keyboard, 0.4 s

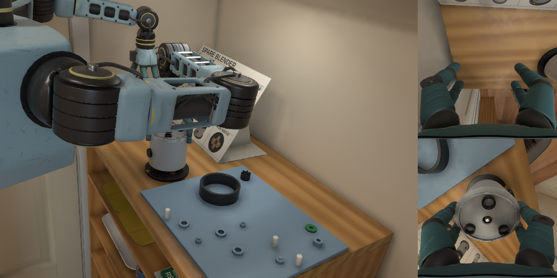R -62 460 947, 0 100 0, -100 0 -6, 92, tips 19 -54 131, 19 54 132, -19 55 132, -19 -54 132. L -171 417 1192, 0 100 -1, 52 -1 -85, 91, tips 18 53 131, 19 -54 131, -19 -53 131, -19 53 131. Base. Camera 577, 5 44 90, 99 -10 0

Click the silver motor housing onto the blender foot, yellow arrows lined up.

R> a1 f12 x15
